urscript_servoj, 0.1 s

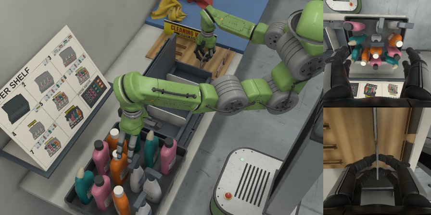R joints 4 -10 45 58 143 113 -41, 486 -224 60, 0 0 -100, -100 0 0, 0, tips 18 -6 146, 18 8 146, -18 8 146, -18 -7 146. L joints 39 10 80 28 108 162 -21, 462 501 345, 0 0 -100, 0 100 0, 126, tips 18 74 147, 18 -74 147, -18 -74 147, -18 74 147. Torso joints 832. Base. Camera 125 1020 1311, 26 -55 -79, -90 -43 0
servoj([0.0677, -0.1712, 0.7789, 1.0080, 2.5002, 1.9659, -0.7075]) # right
rq_move(255) # right
set_thumb([0.018, -0.006, 0.146]) # right
set_index([0.018, 0.008, 0.146]) # right
set_middle([-0.018, 0.008, 0.146]) # right
set_ring([-0.018, -0.007, 0.146]) # right
servoj([0.6751, 0.1820, 1.3896, 0.4804, 1.8812, 2.8255, -0.3664]) # left
rq_move(0) # left
set_thumb([0.018, 0.074, 0.147]) # left
set_index([0.018, -0.074, 0.147]) # left
set_middle([-0.018, -0.074, 0.147]) # left
set_ring([-0.018, 0.074, 0.147]) # left
set_torso([0.832])
set_base([0.000, 0.000, 0.0000])

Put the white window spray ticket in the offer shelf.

servoj([0.0126, -0.2545, 0.9099, 1.0719, 2.4144, 2.1467, -0.7503]) # right
set_thumb([0.018, 0.009, 0.138]) # right
set_index([0.018, -0.013, 0.134]) # right
set_middle([-0.018, -0.014, 0.134]) # right
set_ring([-0.018, 0.014, 0.135]) # right
